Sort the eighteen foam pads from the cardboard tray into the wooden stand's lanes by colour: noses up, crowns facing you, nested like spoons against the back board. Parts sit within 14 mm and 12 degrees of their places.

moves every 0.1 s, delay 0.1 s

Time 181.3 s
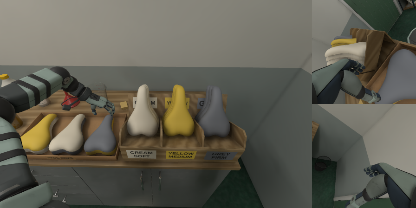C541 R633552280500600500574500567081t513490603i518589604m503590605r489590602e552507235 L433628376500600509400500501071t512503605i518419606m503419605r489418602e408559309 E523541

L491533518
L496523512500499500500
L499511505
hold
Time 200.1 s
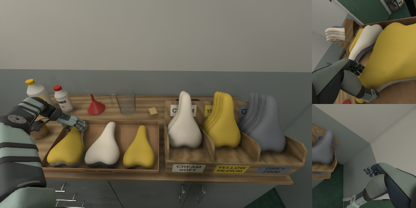C541 R633552280500600500574500567081t513490603i518589604m503590605r489590602e552507235 L395649367502599510400502502064t512499605i518423606m503422605r490422602e403575308 E523541

hold
hold
Lt500502500i500499500
Lt500499500i500503500m500504500r500504500
Lm500505500r500505500
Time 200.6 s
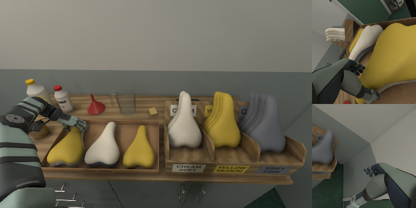C541 R633552280500600500574500567081t513490603i518589604m503590605r489590602e552507235 L396649367502599510400502502065t512500605i518423606m503422605r490422602e403575308 E523541

Lm500505500r500505500
Lt500498500i500503500m500505500r500505500
Li500503500m500505500r500505500
Li500503500m500505500r500505500
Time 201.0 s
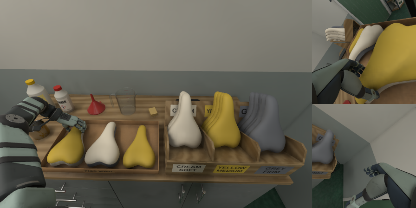C541 R633552280500600500574500567081t513490603i518589604m503590605r489590602e552507235 L396649367502599510400502502057t512498605i518427606m503430605r490430602e402575308 E523541

Lt500499500i500503500m500505500r500505500
Lt500498500i500504500m500505500r500505500
Lm500505500r500505500
Lt500503500i500504500m500500499r500505500
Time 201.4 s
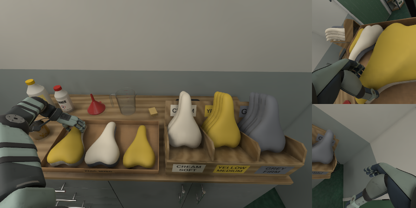C541 R633552280500600500574500567081t513490603i518589604m503590605r489590602e552507235 L396649367502599510400502502052t513497605i518431606m503434606r490436602e403575308 E523541

Li500505500m500499500r500505500
Lr500505500
Lt500497500i500502499m500502500r500501500
Lt501487500i500505499m500505499
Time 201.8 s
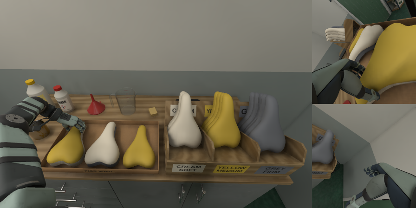C541 R633552280500600500574500567081t513490603i518589604m503590605r489590602e552507235 L396649367502599510400502502054t512500605i518434606m503433606r490440602e402575308 E523541

Lt501479499i500509498m500507498
Lt501479499i500511498r500502499
L501493498t501480499i500513498m500507499r500505499
L501486498i500514498m500508499
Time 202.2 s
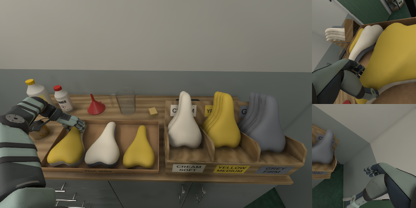C541 R633552280500600500574500567081t513490603i518589604m503590605r489590602e552507235 L396649367502599510400502502048t513496605i518435605m503437605r490439602e403575308 E523541

L502474498t501480498
L502463498i500512498m500506499r500504499
L504453498t500479498
L508449496501500500500e500466491
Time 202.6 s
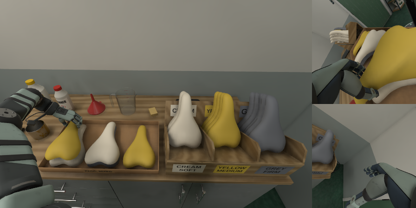C541 R633552279500600500574500567081t513490603i518589604m503590605r489590602e552507235 L396635367502599510400502502045t513495605i518437605m503439605r490442602e403565306 E523541

L521452495502500500500e495463483
L534460492504500500500e491469477
L543466490505500500500
L547470490506500500500t501478497i499514497m501508498
